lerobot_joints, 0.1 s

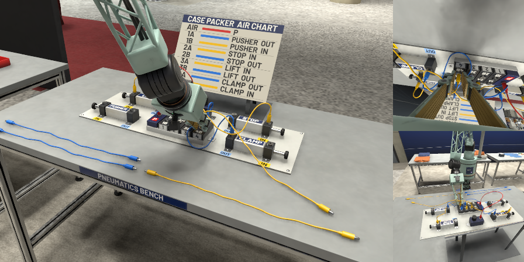R joints 28 53 101 127 25 -150, 970 -374 76, 71 0 -70, 0 100 0, 21. Torso joints 167. Camera 128 -725 567, 80 34 -49, 41 -91 3
{"j1.pos": 28.1, "j2.pos": 52.6, "j3.pos": 101.0, "j4.pos": 126.8, "j5.pos": 24.8, "j6.pos": -150.2, "grip.pos": 12, "t1.pos": 167.5}

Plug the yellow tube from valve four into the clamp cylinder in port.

{"j1.pos": 28.3, "j2.pos": 51.7, "j3.pos": 102.1, "j4.pos": 126.9, "j5.pos": 25.0, "j6.pos": -150.5, "grip.pos": 12, "t1.pos": 167.5}
